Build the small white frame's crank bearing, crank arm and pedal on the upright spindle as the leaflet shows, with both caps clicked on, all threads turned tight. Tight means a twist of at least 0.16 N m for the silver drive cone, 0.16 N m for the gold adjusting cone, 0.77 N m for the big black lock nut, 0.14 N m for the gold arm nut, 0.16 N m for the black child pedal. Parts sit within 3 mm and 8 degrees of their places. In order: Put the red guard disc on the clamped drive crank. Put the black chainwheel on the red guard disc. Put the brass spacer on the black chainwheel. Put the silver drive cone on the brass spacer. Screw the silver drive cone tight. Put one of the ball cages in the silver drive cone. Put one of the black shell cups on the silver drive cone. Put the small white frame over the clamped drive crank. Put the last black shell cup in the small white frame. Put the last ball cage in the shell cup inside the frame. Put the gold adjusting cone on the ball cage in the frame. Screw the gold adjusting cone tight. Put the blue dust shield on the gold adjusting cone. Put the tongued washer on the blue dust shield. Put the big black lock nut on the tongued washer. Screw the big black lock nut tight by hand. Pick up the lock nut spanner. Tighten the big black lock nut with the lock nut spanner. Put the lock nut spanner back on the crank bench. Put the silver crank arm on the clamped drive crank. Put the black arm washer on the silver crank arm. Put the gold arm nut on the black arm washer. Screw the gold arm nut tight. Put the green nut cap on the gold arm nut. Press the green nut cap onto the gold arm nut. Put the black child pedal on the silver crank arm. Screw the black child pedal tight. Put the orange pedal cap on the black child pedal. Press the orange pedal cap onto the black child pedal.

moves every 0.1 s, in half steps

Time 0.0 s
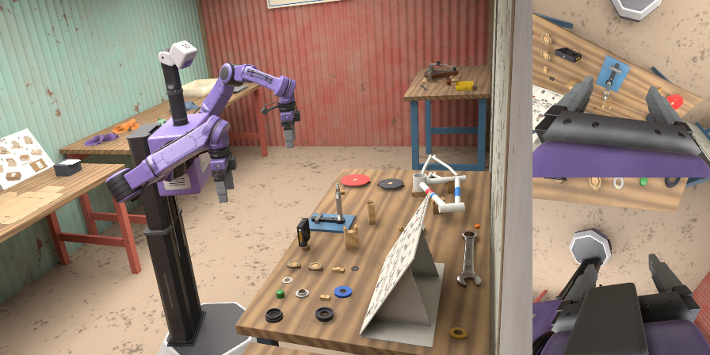C520 R445652626500600500487500401094e368629615 L503645720500600500513500599094e451582786

hold
R500504500 L500504500
R500518500e500518500 L500518500e500518500
R500536500e500536500 L500536500e500536500
R500552500e500550500 L500552500e500550500
R500560500e497554500 L500560500e500550500
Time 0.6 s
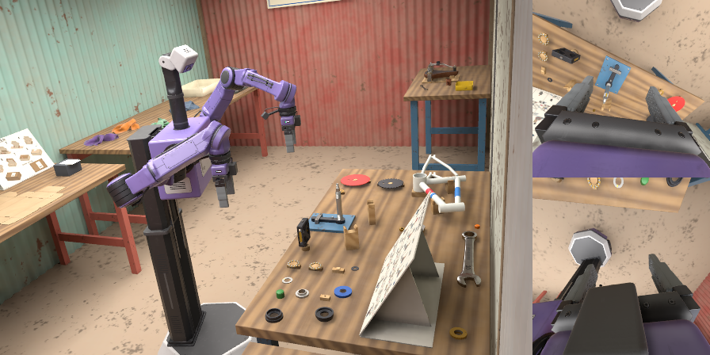C520 R445658626500600500487500401094e368635615 L503651720500600500513500599094e451587786

R500558500e497550500 L500558500e500550500
R499552502e499548502 L499552502e500548500
R499544502e500546500 L499546502e500548500
R499538502e503546500 L499540502e499548502
R500526500e506538499 L500526500e499540502
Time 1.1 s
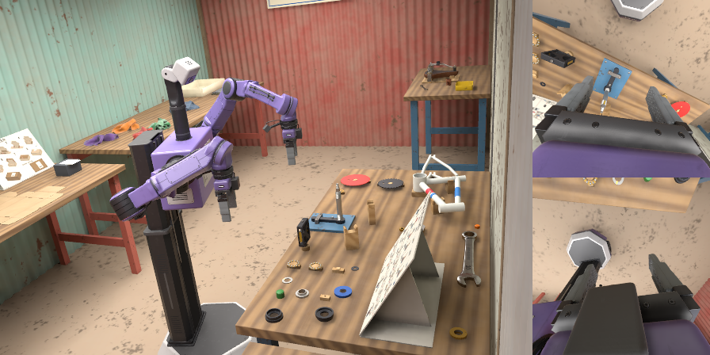C520 R444670626500600500487500401094e367646615 L503663720500600500513500599094e451598786

hold
hold
hold
hold
hold
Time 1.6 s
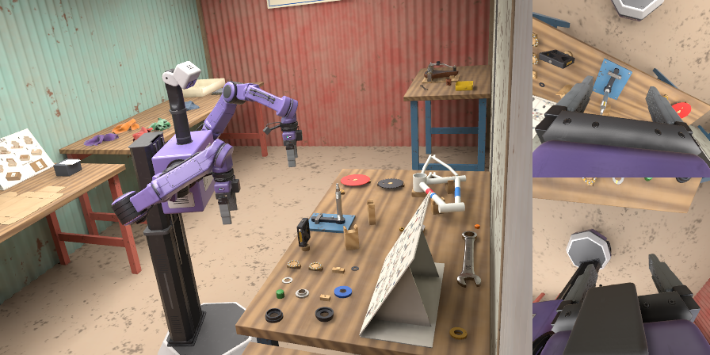C520 R444671626500600500487500401094e368649615 L503664720500600500513500599094e451601786

hold
B500500503
B500500511
B500500524
R503500502 L502500504 B500500538
B500500550
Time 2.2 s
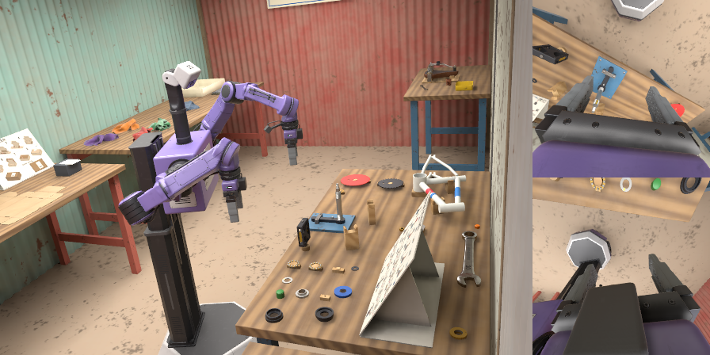C520 R452672630500600500494500400094e376649615 L504664728500600500507500600094e449601790

B500500559
R502498504 B500500566
L499500502 B500500572
B500500576
L500500503 B500500578
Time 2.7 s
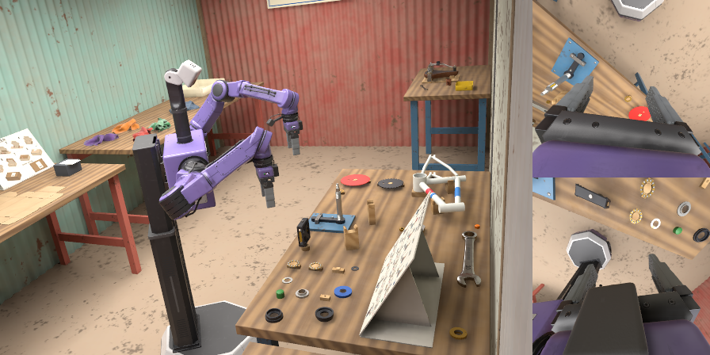C520 R479671651500600500519500402094e410649617 L505664759500600500482500598094e436601806

B500500577
B500500573
B500500568
B500500561
B500500552
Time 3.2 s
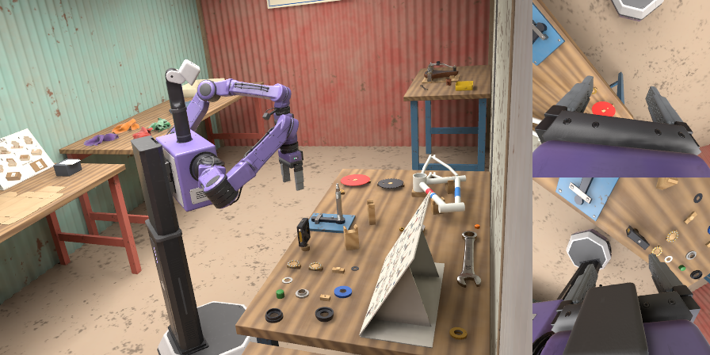C520 R501671680500600500544500410094e443649629 L498664791500600500457500590094e418601817

B500500541
R500500497 B500500529
L500500497 B500500516
R498500496 L501500496 B502500505
B509500500
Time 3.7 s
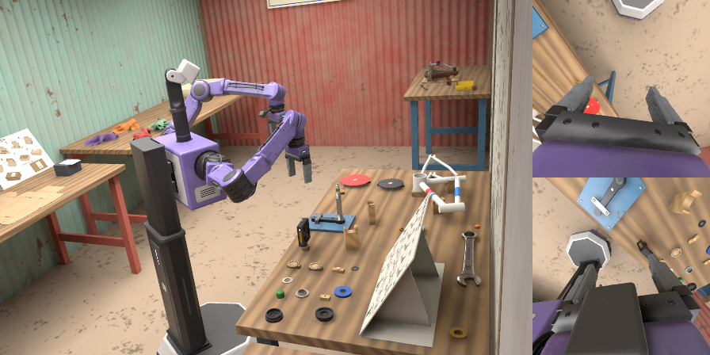C520 R507671691500600500552500415094e454649635 L493664801500600500448500586094e412601821

L501500498 B519500499
R505502504 B531500499
B541500499
B550500499
B557500499
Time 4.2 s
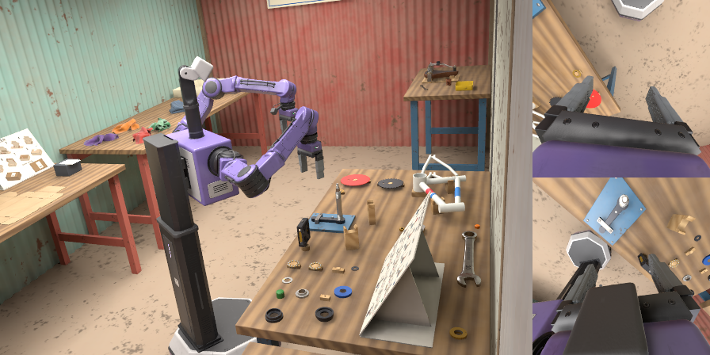C520 R521671700500600500552500414094e468649644 L508664810500600500448500586094e427601829

B562500499
B566500499
B568500499
B568500500
B566500500
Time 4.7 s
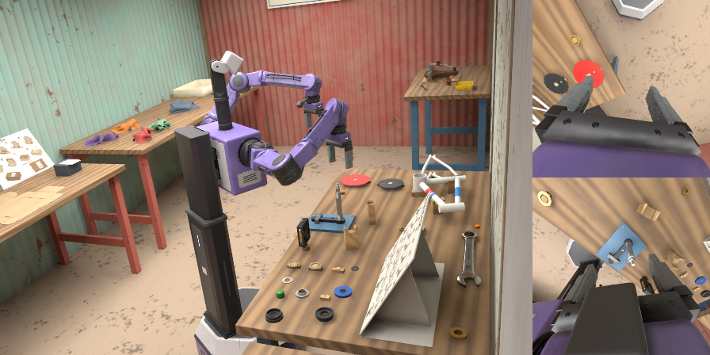C520 R552672718500600500552500414094e498649662 L539664828500600500449500586094e457601847

B563500500
B557500499
B550500499
B542500499
B532500500
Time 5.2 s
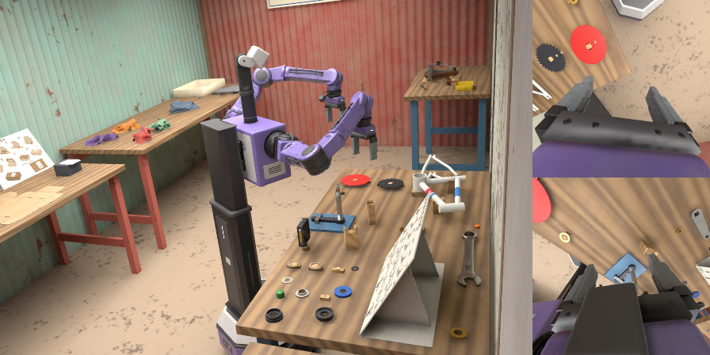C520 R575672731499600500551500414094e523649676 L563664842500600500449500586094e483601862

B521500500
B510500500
B503500496
B500500488
B500500476
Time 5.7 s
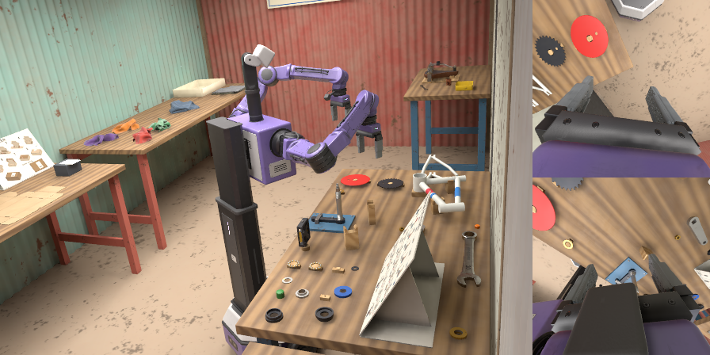C520 R580671733500600500550500413094e526649678 L569664844500600500450500587094e489601865

R501500498 B500500464
L504500498 B500500453
R498500496 B500500444
L498498496 B500500437
B500500430
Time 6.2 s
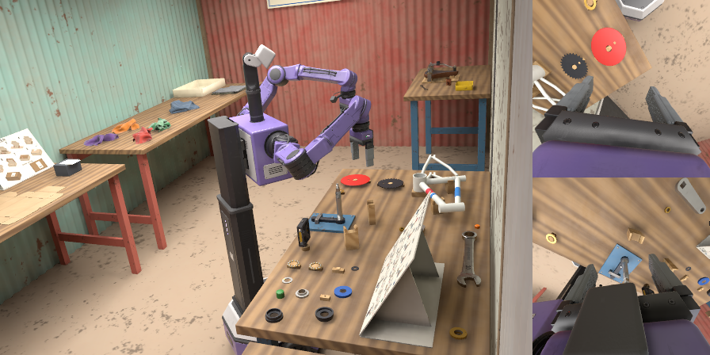C520 R568671712500600500534500406094e504649668 L577664823500600500466500594094e501601858

B500500425
R500500500 B500500422
B500500421
L498500499 B500500420
B500500422
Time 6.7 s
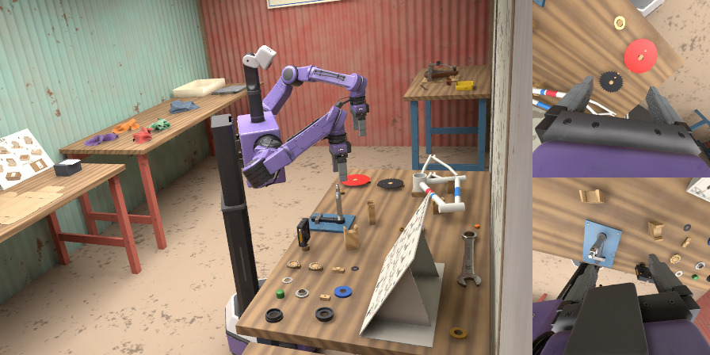C520 R544672686500600500509500400094e467649660 L581664791500600500492500600094e518601843

L500500500 B500500426
B500500431
B500500438
B500500446
L500500503 B500500456
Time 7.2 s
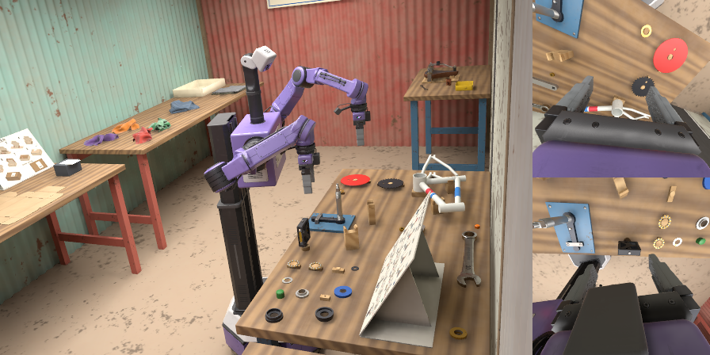C520 R511671667500600500481500402094e434649662 L576664757500600500519500598094e529601826

R502500501 B500500466
R503500502 B500500478
L502500504 B500500489
R503500502
hold
